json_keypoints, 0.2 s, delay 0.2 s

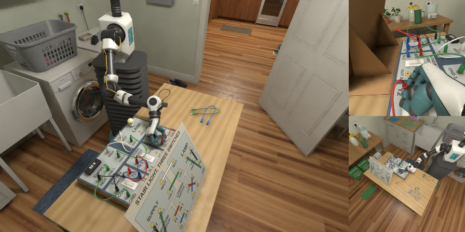R 445 -688 49, 61 -34 -72, -50 -86 -1, 2, tips 19 34 106, 18 59 107, 7 45 63, -10 42 56, -22 42 50. Base. Camera 591 -1311 830, -10 73 -67, 99 16 3
{"arm": {"points": [371.8, -646.6, 135.4, 450.3, -678.1, 49.6, 439.1, -697.4, 49.3], "thumb": [19.1, 34.2, 105.9], "index": [18.4, 58.5, 107.2], "middle": [6.6, 44.7, 62.7], "ring": [-9.9, 42.4, 55.8], "little": [-21.9, 41.6, 50.5]}, "base": [0.0, 0.0, 0.000]}

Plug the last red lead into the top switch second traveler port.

{"arm": {"points": [375.0, -648.0, 142.2, 454.6, -677.6, 56.4, 441.2, -700.6, 56.0], "thumb": [18.9, 30.8, 107.1], "index": [17.5, 61.9, 107.1], "middle": [6.6, 44.5, 62.5], "ring": [-10.1, 42.2, 55.7], "little": [-21.3, 41.2, 50.8]}}
